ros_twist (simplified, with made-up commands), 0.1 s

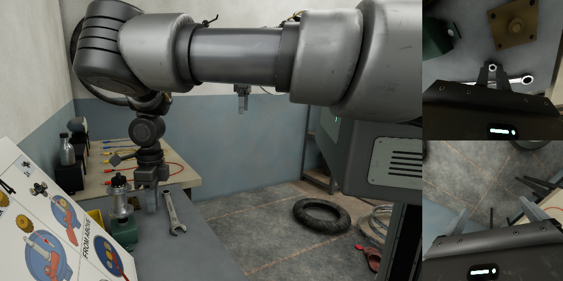R 396 -495 1008, 0 0 -100, 0 100 0, 110. L 540 56 814, -1 1 -100, 22 -98 -1, 16. Camera 231 547 1146, 28 -92 -26, -96 -29 1

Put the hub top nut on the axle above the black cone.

right_twist: {linear: {x: 0.000, y: 0.000, z: 0.000}, angular: {x: 0.00, y: 0.00, z: 0.00}}
right_gripper: {position: 0.110}
left_twist: {linear: {x: 0.002, y: -0.002, z: 0.089}, angular: {x: 0.01, y: 0.00, z: 0.52}}
left_gripper: {position: 0.000}
